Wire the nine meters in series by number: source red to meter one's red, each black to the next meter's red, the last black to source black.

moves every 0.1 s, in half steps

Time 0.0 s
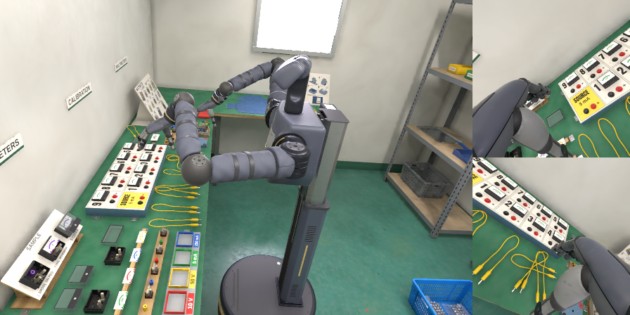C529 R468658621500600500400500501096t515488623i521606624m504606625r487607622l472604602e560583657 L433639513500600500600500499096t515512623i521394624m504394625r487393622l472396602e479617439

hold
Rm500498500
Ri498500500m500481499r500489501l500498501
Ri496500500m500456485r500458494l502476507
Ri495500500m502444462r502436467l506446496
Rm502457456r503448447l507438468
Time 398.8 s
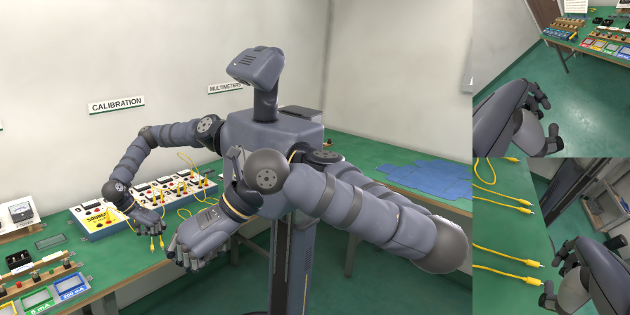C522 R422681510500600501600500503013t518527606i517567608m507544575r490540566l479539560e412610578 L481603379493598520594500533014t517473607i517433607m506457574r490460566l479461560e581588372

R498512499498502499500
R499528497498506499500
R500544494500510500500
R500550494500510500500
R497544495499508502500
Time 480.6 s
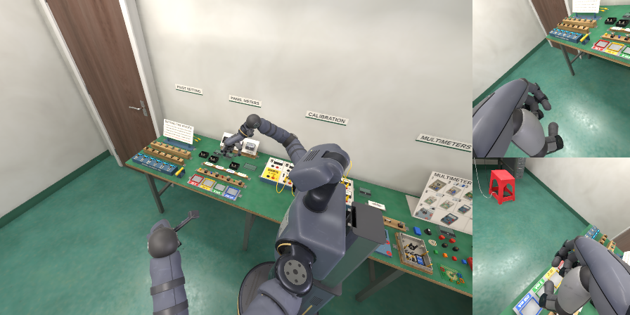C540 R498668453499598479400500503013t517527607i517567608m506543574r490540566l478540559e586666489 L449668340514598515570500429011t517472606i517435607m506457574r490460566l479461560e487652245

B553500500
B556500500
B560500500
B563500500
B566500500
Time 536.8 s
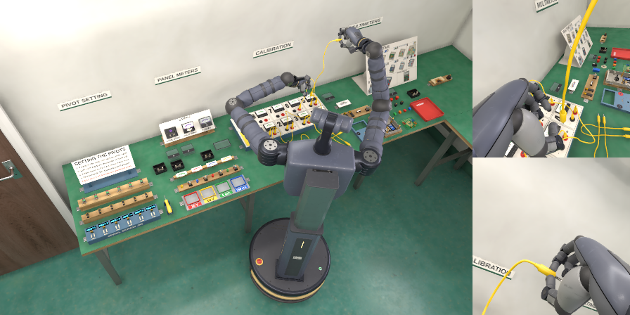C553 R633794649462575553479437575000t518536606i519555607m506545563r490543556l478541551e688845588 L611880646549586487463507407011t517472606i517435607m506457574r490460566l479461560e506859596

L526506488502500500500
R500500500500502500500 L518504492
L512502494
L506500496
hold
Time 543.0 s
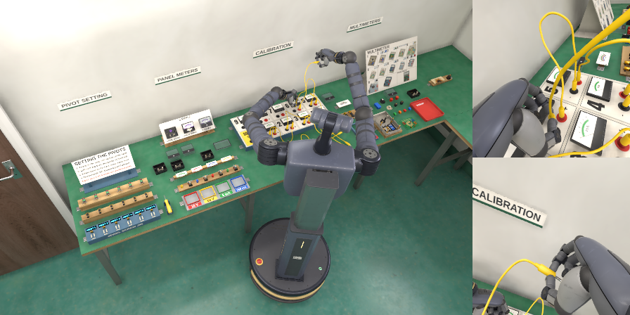C553 R623862685459589517467468589000t518535606i519555607m506545563r490543556l478541551e674870592 L604940680548586484463503407001t518466607i519444608m507455563r490457556l478458551e529888599

R500530498 L500516498500500500500
R500514498 L500506498
hold
hold
hold
R500500500
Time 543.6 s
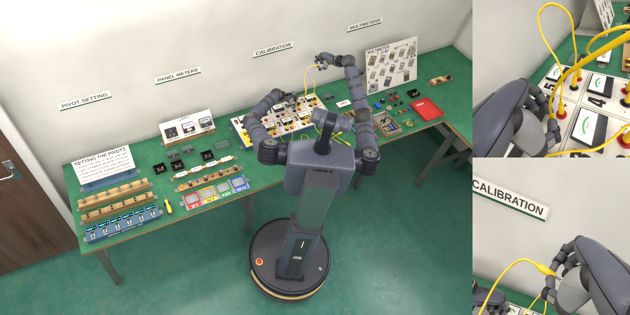C553 R623866685459589517467468589000t518535606i519555607m506545563r490543556l478541551e675873592 L604942680548586484463503407001t518466607i519444608m507455563r490457556l478458551e529890599

hold
L500502500
L500508502
L500512502
L500512500
L500514500
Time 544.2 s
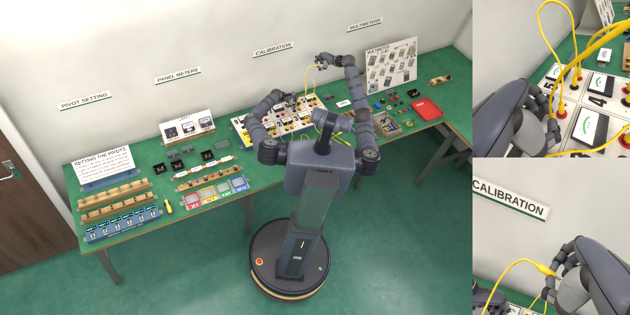C553 R623866685459589517467468589000t518535606i519555607m506545563r490543556l478541551e675873592 L605943680548586484463504407001t518466606i519444608m507455563r490457556l478458551e530890599

L500514500
L500514500
L500516498
hold
L500510500
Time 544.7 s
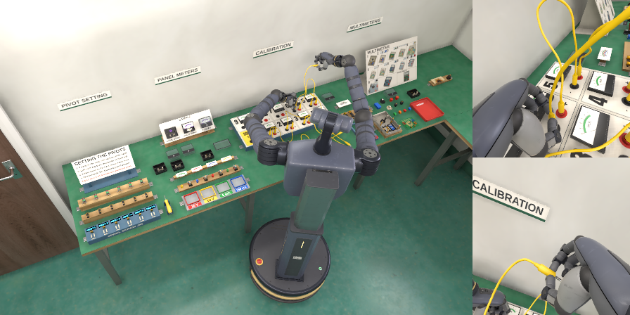C553 R623866685459589517467468589000t518535606i519555607m506545563r490543556l478541551e675873592 L605944680548586484463504407001t518466606i519443608m507455563r490457556l478458551e531891599

L500512500
hold
L500514500
hold
L500514498
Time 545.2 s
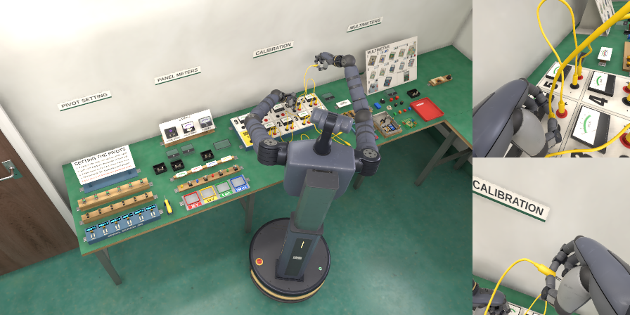C553 R623866684459589517467468589000t518535606i519555607m506545563r490543556l478541551e675873592 L605944680548586484463504407001t518466606i519443608m507455563r490457556l478458551e531891599

L500516498
hold
hold
hold
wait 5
L500510500
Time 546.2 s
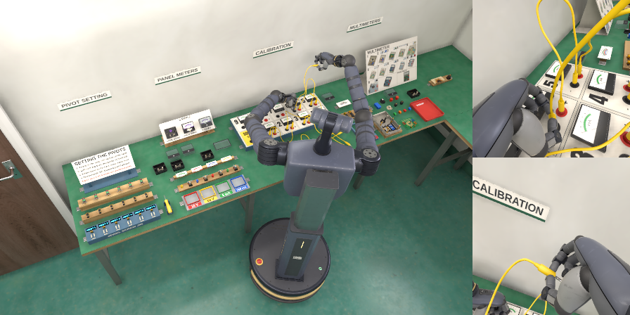C553 R623866685459589517467468589000t518535606i519555607m506545563r490543556l478541551e675873592 L604945680548586484463504407001t518466606i519444608m507455563r490457556l478458551e531891598

L500516500
L500520500
L500522500
hold
L502524498t501479487i505521483
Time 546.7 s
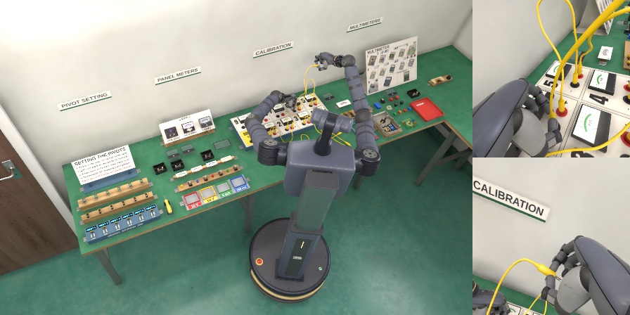C553 R623865684459589517467468589000t518535606i519555607m506545563r490543556l478541551e675873592 L604945680549586485463504407002t519466606i519444608m507455563r490457556l478458551e532892598

L500526498
L500526498t502478486i505521485
L500528500
hold
L506518496
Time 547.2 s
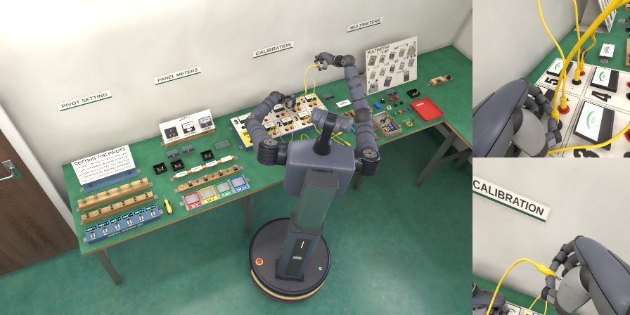C553 R623866685459589517467468589000t518535606i519555607m506545563r490543556l478541551e675873592 L603948681548586485464504407001t518466606i519445607m507455563r490457556l478458551e532893598

L510516496
R504500500 L512516496
hold
R506504504
hold
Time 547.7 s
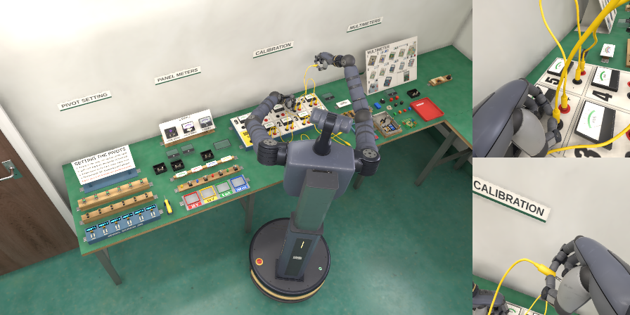C553 R623866684459589517467468589000t518535606i519555607m506545563r490543556l478541551e675873592 L603948681549586485464504407000t518465606i519445607m507455563r490457556l478458551e532893598

hold
hold
hold
L508502498t502480488i504517488
L512502496t501486492i502512492
L514502496t501495498i501505498
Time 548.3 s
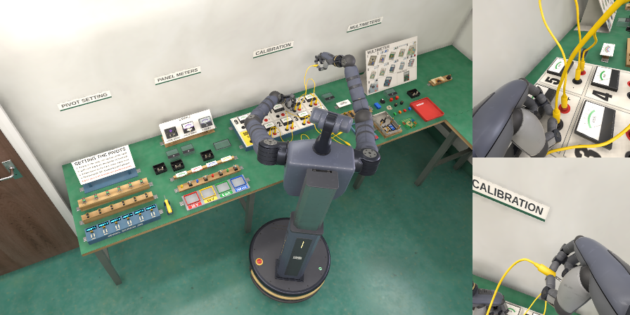C553 R623866685459589517467468589000t518535606i519555607m506545563r490543556l478541551e675873592 L603948681548586484463504407000t518465606i519445608m507455563r490457556l478458551e532893598

Lt500501500i500499500
Lt500503500i499498500
Lt501504501i499496500
Lt501504500i499496500
R498500500t501519490 L500500498t501503500
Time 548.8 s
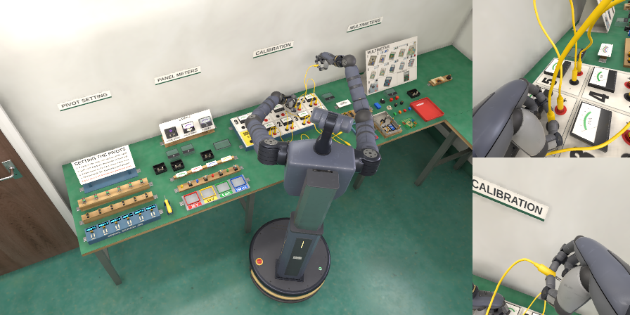C553 R624866685459589517467468589000t518535606i519555607m506545563r490543556l478541551e675873591 L605948680548586484463503407006t518469607i518441608m507455563r490457556l478458551e532893598

Lt501503499
L496500500500500502500t500501500i500498500m500500501r500501501l500500501
L500494500502500510500t500498500i500498500m500501505r500502504l500502504
R500500500 L502484500506500518500i500498500m500502507r500501503l500501503
L502478500508500526500t499498500m500502508r500501506l501502505
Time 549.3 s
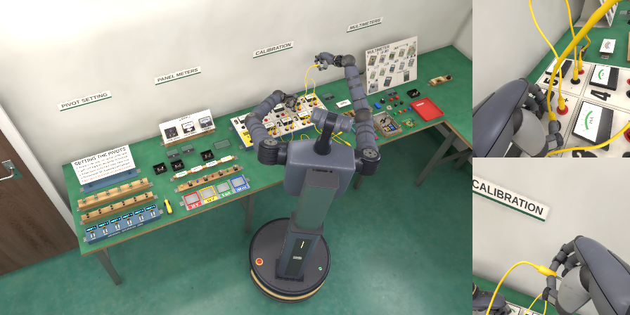C553 R623866685459589517467468589000t517536606i519555607m506545563r490543556l478541551e675873592 L604946680540591487463503407007t519469606i518438608m507456568r490459559l478460554e531890599

L500478498508498528500m500500506r500501505l501500503
L502478500508498526500m500500504r500501505l500500503
R502500498 L500482500506500522500r500501503l500500502
L502488500502500514500m500500502r500500502
R502500500
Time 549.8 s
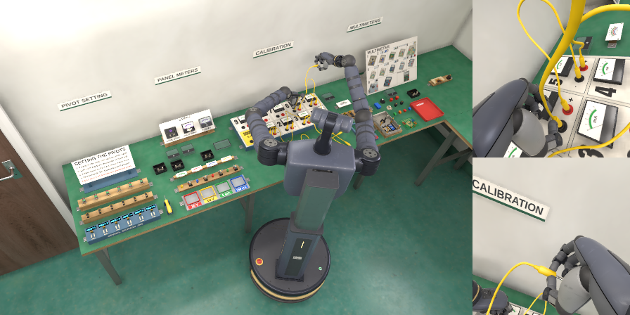C553 R623866685459589517467468589000t516536606i519555607m506545563r490543556l478541551e675873592 L604942680523597491464500407007t518469606i518438608m507457573r490460565l478460558e532883602

Lr500500501l501500501
Lt500496500i500504500l501501501
Lt500495500i500505500
Li501505500l500500501
Li501505500
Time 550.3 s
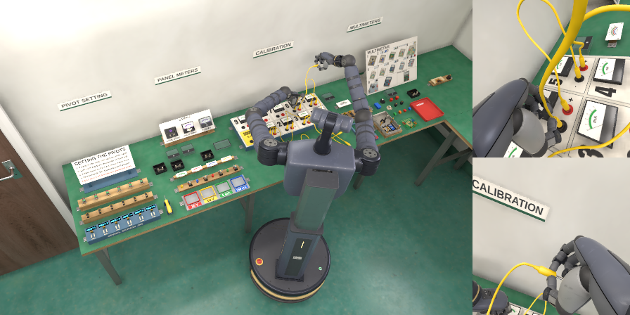C553 R623866685459589517467468589000t516536606i519555607m506545563r490543556l478541551e675873592 L604942680523597491464500407000t518465606i519443608m507457574r490460566l479461559e532883602

Rt505519490 Li501505500
Lt500498500i500505500
Lt500498500i500505499
Lt500497500i500505499
Lt500501500i500501499
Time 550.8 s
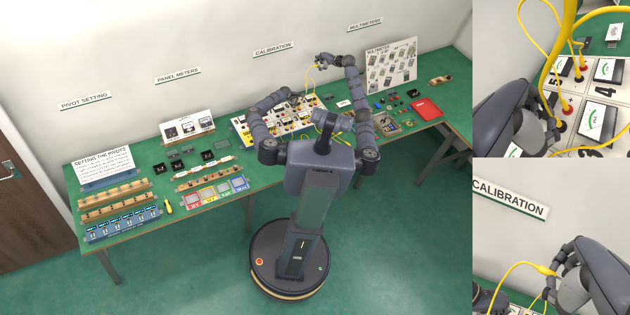C553 R623866685459589517467468589000t517536606i519555607m506545563r490543556l478541551e675873592 L604942680523597491464500407000t517464607i519447609m507457574r490460566l479461560e532882602

Lt500497498i501505497m500500499r500500499l500500499
Lt500496498m500500497r500500497l500500497
Li501505497
Lt500495498m500500497r500500497
Li501506497m500500497r500500497l501499498
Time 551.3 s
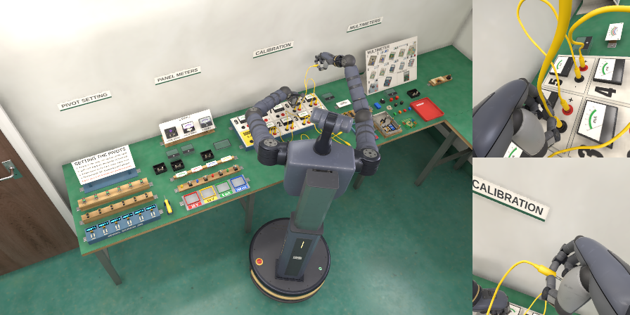C553 R623866685459589517467468589000t517536606i519555607m506545563r490543556l478541551e675873592 L604942680523597491464500407000t517464606i519448608m507456571r490460563l478461557e532882602

Lt501494497m500500497l501499498
Lt501493497i502507496m500500497r500500497l501499498
Li502508495m500500497l500500498
Lt501492496m500500497r500499497l500500498
hold
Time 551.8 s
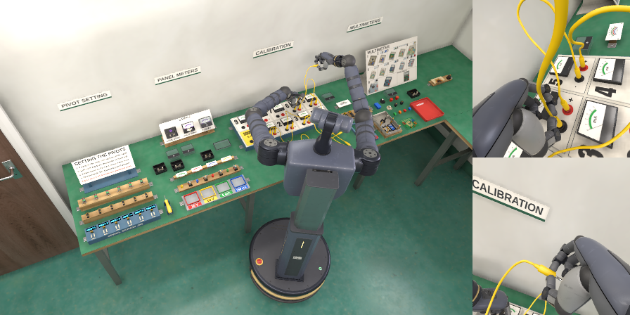C553 R623866685459589517467468589000t518536606i519555607m506545563r490543556l478541551e675873592 L604942680523597491464500407000t518463606i524449608m507456567r490460559l479460554e532882602

Lm500500497l500499498
L502502500t500494497i496504497r499499498
L502508498t499496498i495503498m500499498
L502514498m500499500r500498499
L500520498t501495498i500506497m500499500
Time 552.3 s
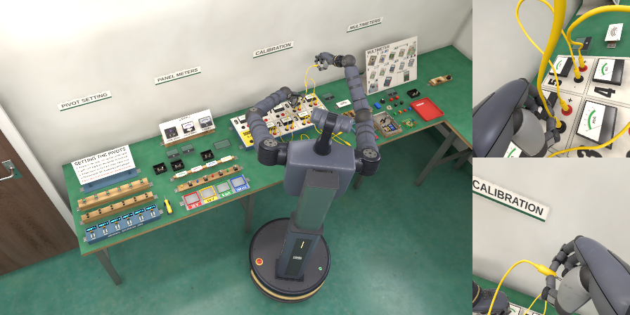C553 R623866684459589517467468589000t518536606i519555607m506545563r490543556l478541551e675873592 L604942680523597492464501407000t517464606i519448608m507456564r490458557l478459552e532883602

L500524498t501493498
L500528500t501493497i501507496m500500499l500500499
L502528498t501491497i500508496r499500499
L502532496t502491497i500509495
L502538498l500499500
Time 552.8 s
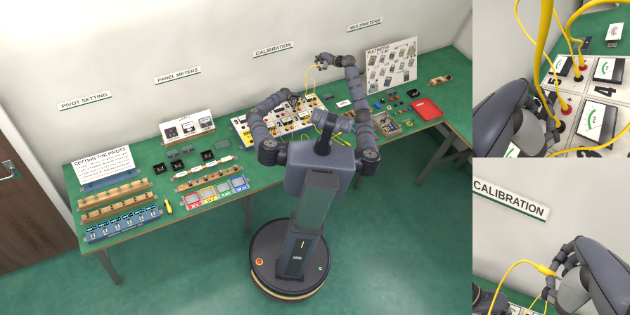C553 R623865684459589517467468589000t518536606i519555607m506545563r490543556l478541551e675873592 L604944680524597492464501407000t516464605i520447608m507455563r490457556l478459551e533884602

L502544496
L502546496
L504546496
hold
R504506510
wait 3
L502552494
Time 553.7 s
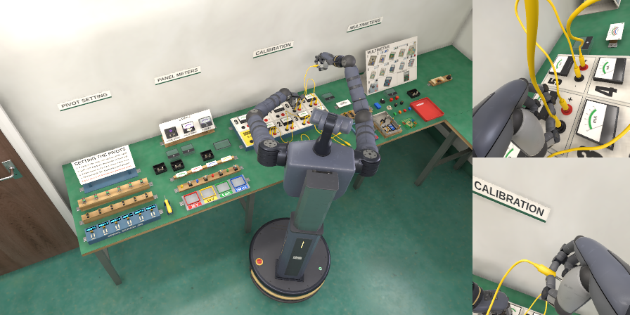C553 R623865683459589518467467589000t518536606i519555607m506545563r490543556l478541551e675873592 L604944681524597493464502407000t516464604i523447606m507456563r490457556l478458551e534885602

L502558492
hold
L502558494
hold
hold
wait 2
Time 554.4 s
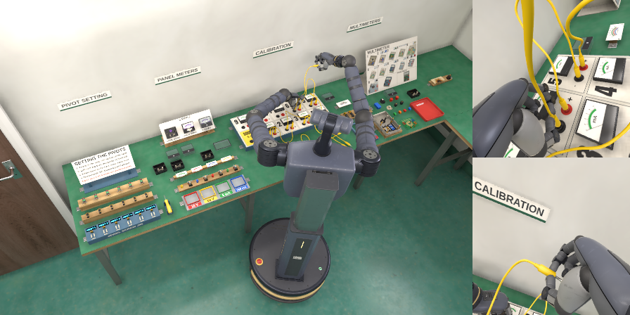C553 R623865683459589518467467589000t518536606i519555607m506545563r490543556l478541551e675873592 L604944681525597494464503407000t516464603i523447606m507456563r490457556l478458551e534885601

L502564492e510514496
L500570492
L500570492
L500570492494502506500
hold
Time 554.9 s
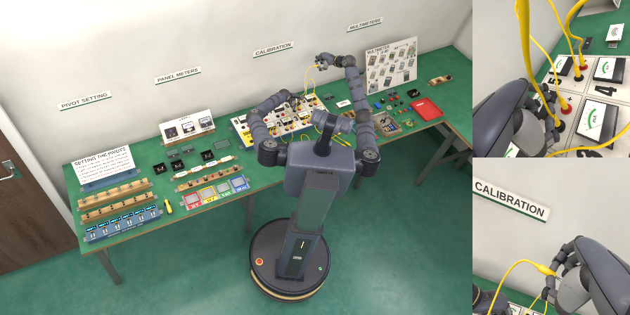C553 R623865683459589518467467589000t518536606i519555607m506545563r490543556l478541551e675873592 L604945680525597494464504407000t516463602i523446605m507456563r490457556l478458551e533884601

hold
hold
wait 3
L502536496
L502508500t502492499i497510499
L506498504t502496500i497505499m500500502r500500502l501501501
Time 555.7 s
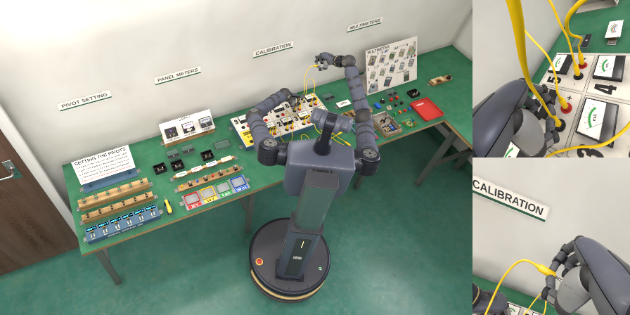C553 R624866684459589517467468589000t518536606i519555607m506545563r490543556l478541551e675873591 L604945680523597492463501407000t516464605i523448607m507456563r490457556l478458551e533884602

L504498500t502502502i496494500m499501507r500501504l501502505
L504498498t502506502i497487500m499501509r501502508
R500500498 L502496500t502508502i498486500m499499507
L492492506t501507501m500500505
R498504502 L480486508t500503499i499497500m500500502r500500502l500500502
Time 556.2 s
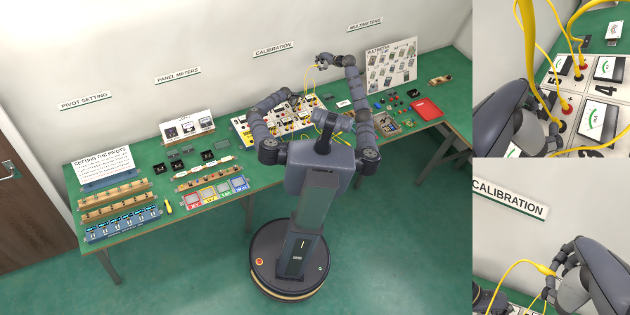C553 R624866685459589517467468589000t518536606i519555607m506545563r490543556l478541551e675873591 L603943681522597491463500407012t518472608i518434607m506456573r491459564l479460556e533883602

L472468510504504500500t500500499m500500502r500500502
L468448510508512500500m500500501
L470426510512520502500l500500501
R500500498 L478412506516528502500l500500501e464464500
R498504496498498500500 L482406500518532502500
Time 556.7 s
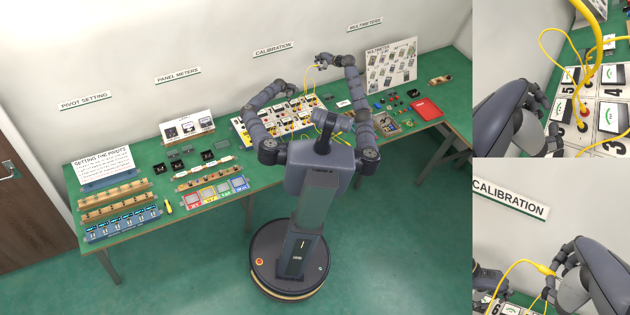C553 R623866685459589517467468589000t518536606i519555607m506545563r490543556l478541551e675873592 L596926684520598498448509415012t517472607i517434608m506456574r491459566l478460558e525877602

R494508490496498500500 L482412494518534502500l501501501
R484514484494496502500 L482426484518534502500l501501501
R478520480492492502500 L482438474520534502500
R474522476490490502500 L480448466520534502500
R472524472488490502500 L478450464518534502500
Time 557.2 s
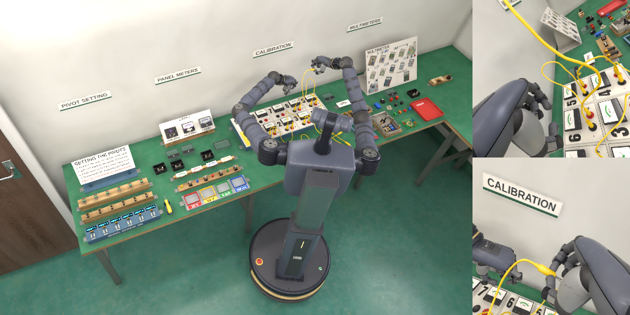C553 R619870680457590509463473589000t518536606i519555607m506545563r490543556l478541551e674875591 L592909679519598509427520435012t517472607i517434608m506456574r491459566l479461559e514872599

R470526472488490502500 L478452464518534502500
R470526474488490502500 L480454464518534500500
R472524474488490502500 L480454464518534502500e464492480
R472526474488490502500 L478454464518534502500e466486482
R472524472488490504500 L478450464518534502500e472492484
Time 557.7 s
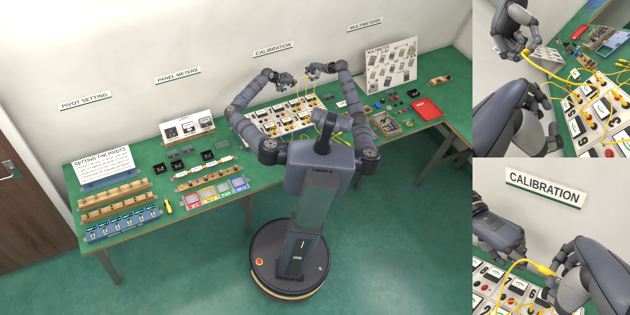C553 R611877673455589496455482587000t518536606i519555607m506545563r490543556l478541551e671879591 L586896670522596519410527465012t517472607i517434608m506456574r491459566l479461559e504870594

R470524472488490504500 L478452464518534502500e474498482
R470524474488490502500 L478452464520534502500e478496486
R470526474488490502500 L478454464520534502500e478492486
R472526474488490502500 L480456466518534502500
R472526474490490502500 L482458468518532502500
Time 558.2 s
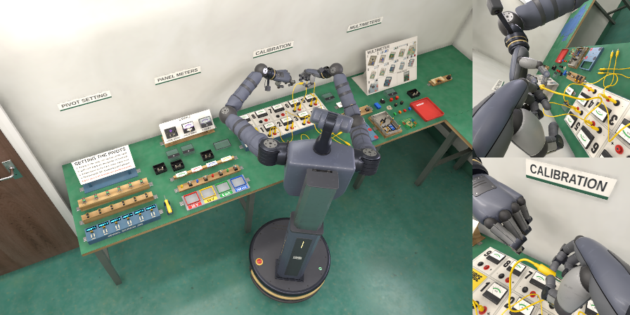C553 R603883665454587482448490585000t518536606i519555607m506545563r490543556l478541551e668882590 L580883661528592529404529500012t517472607i517434608m506456574r491459566l479461559e498869590

R472526474488490502500 L492468472518532502500
R472524474488490502500 L500480476518534502500
R472524474488490502500 L508492482518534502500
R472526474490490502500 L514500486518534502500
R474522478490492502500 L518506488518534502500
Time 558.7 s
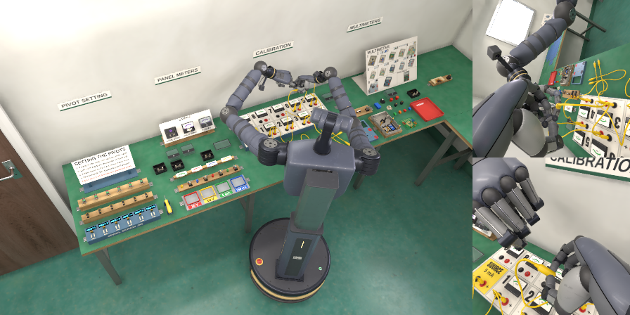C553 R595891657455583468439498580000t518536606i519555607m506545563r490543556l478541551e664886590 L581878655537586535410524537012t517472607i517434608m506456574r491459566l479461559e499869591

R480518482492494502500 L518506490520534502500
R488512488494496502500 L518506488520534502500
R494506492 L518506488520532502500e516496512
L518504488520532502500e516494512
L518504488518534502500
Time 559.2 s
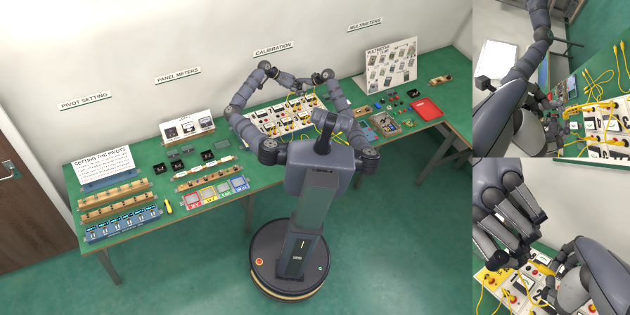C553 R592893654455581464438500578000t518536606i519555607m506545563r490543556l478541551e662887589 L586879652547580538426512566012t517472607i517434608m506456574r491459566l479461559e504870594

R500500500 L516504490518532502500
L516504492516528502500
L512504492512522502500
L508502494508516502500
hold
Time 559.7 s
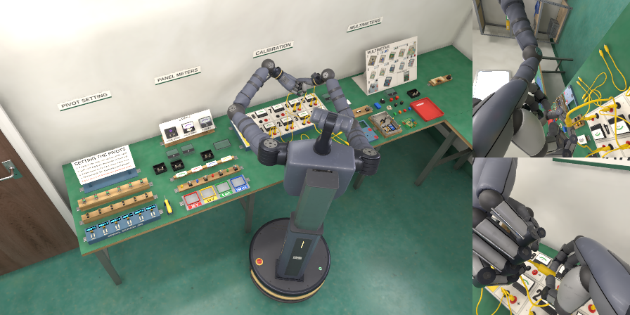C553 R592893655455582464438500578000t518536606i519555607m506545563r490543556l478541551e662887589 L590880650554576536441503581012t517472607i517434608m506456574r491459566l479461559e509871596

L502500500502502500500
hold
hold
L500500498
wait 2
R498500500
hold
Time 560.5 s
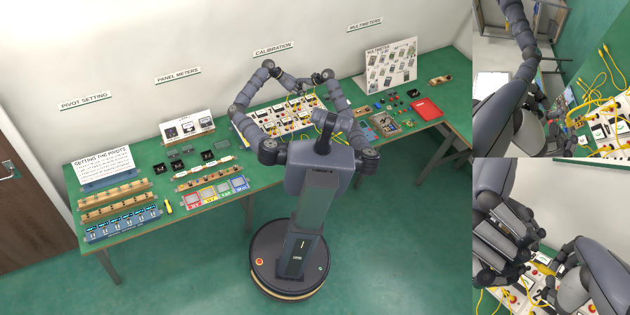C553 R592893654455582464438500578000t518536606i519555607m506545563r490543556l478541551e662887589 L590880650554576536442503581012t517472607i517434608m506456574r491459566l479461559e509871597

hold
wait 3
L500502500
L502508504500502498500
L504514508500504496500
L508524512498506496500
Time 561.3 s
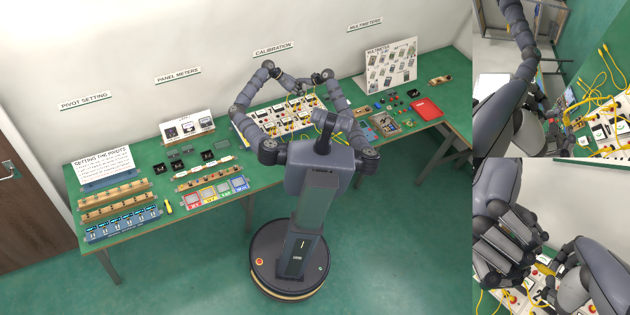C553 R592893655455582464438500578000t518536606i519555607m506545563r490543556l478541551e662887589 L590882651556575535443504582012t517472607i517434608m506456574r491459566l479461559e510872597

L510530514498508494500
L508530512498508494500
L506524508
L502518502
L498512498
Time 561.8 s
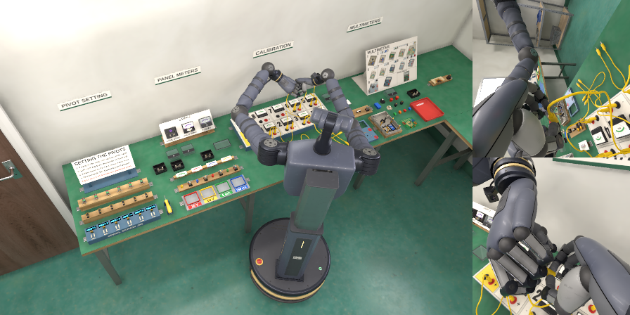C553 R592893655455582464438500578000t518536606i519555607m506545563r490543556l478541551e662887589 L592889653559574532447507584012t517472607i517434608m506456574r491459566l479461559e513875598

hold
hold
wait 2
L502500502
Lt500496500i500504500
Lt500495500i501505500
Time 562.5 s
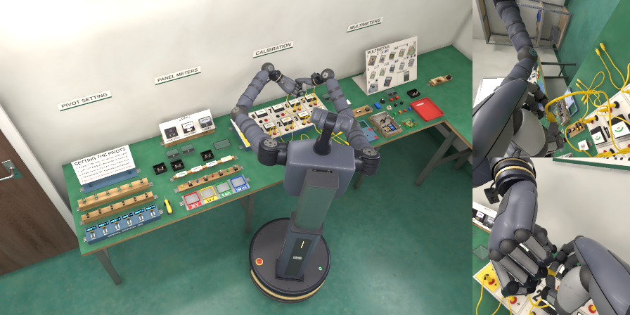C553 R592893655455582464438500578000t518536606i519555607m506545563r490543556l478541551e662887589 L592890653559574532447506584012t517472607i517434608m506456574r491459566l479461559e513876598

Li501505500
Li501505500
Li500505500
Lt500504500i500505500
Li500505500
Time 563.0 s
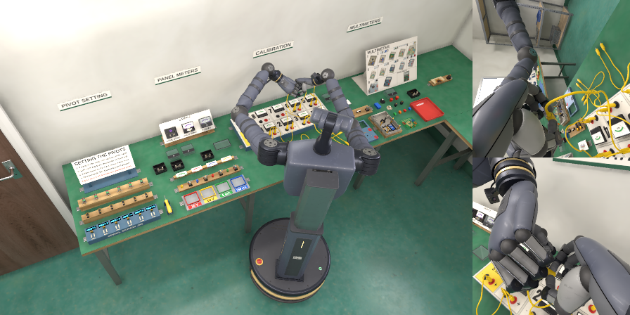C553 R592893655455582464438500578000t518536606i519555607m506545563r490543556l478541551e662887589 L592890653559574532447506584004t517468607i518442608m506456574r491459566l479461559e513876598

Li501505500
Lt501495498i501504497
Lt501485493i502511492m500500497r499500498l500500498
Lt503478488i504517486r499500497l500500497
Lt502480489m500500497l501500497
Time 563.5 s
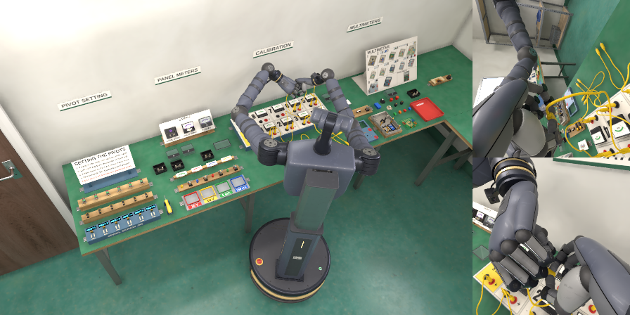C553 R592893654455582464438500578000t519535606i519555607m506545563r490543556l478541551e662887589 L592890653559574532447506584001t518467606i523446607m506456572r490460564l479461558e513876598

L500498500500502500500t502484492i499514491m500500497r500500497l501499497
Lm500500497r500500497
R500500498 Lt503486492i503514490m500500497l500500498
Li504515490m500500497r500500497l500500498
Rt501518491 Lt503484490i504517488m500500497l500500498
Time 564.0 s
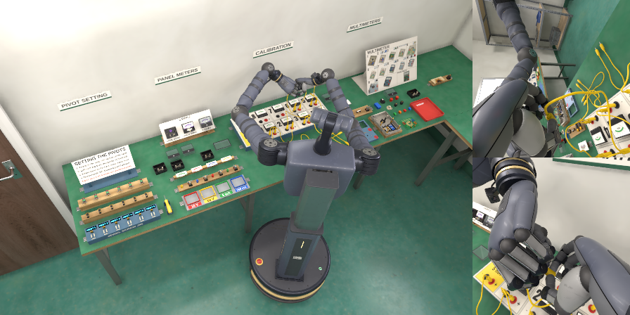C553 R592893655455581464438500578000t519536605i519555607m506545563r490543556l478541551e662887589 L592889653560574531447506585001t517466607i518444609m506456568r490460561l479460555e513875598

Lt503481489i505519486m500500497r500499497l500499498
Lt503479487i505521484m500500497l500499498
L500500500t503479486i505521483r500499498
Lm500499498r500499498l500499499
Ll500499499
